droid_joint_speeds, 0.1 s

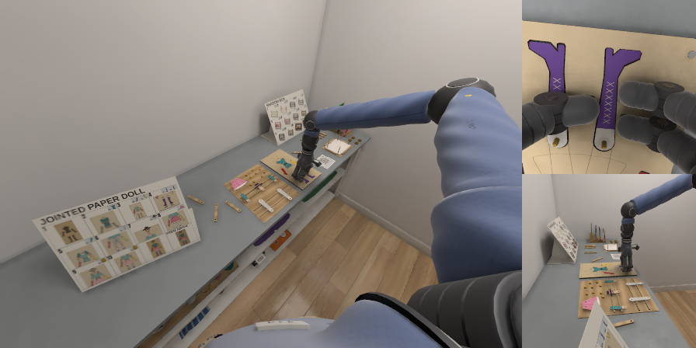R joints 97 49 -121 92 -65 4 11, 788 -420 8, 0 0 -100, -53 85 0, 15, tips 0 -20 159, 15 18 160, -15 18 160. Torso joints 716. Base. Camera 137 -26 732, 70 -16 -69, -22 -97 0

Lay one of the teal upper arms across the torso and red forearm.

[0.04, 0.01, 0.01, 0.02, -0.04, 0.02, 0.01, 0.89, 0.000, -0.010, -0.001, 0.000, 0.027, 0.000, 0.000, 0.019, 0.000, 0.001, 0.000, 0.000, 0.00]
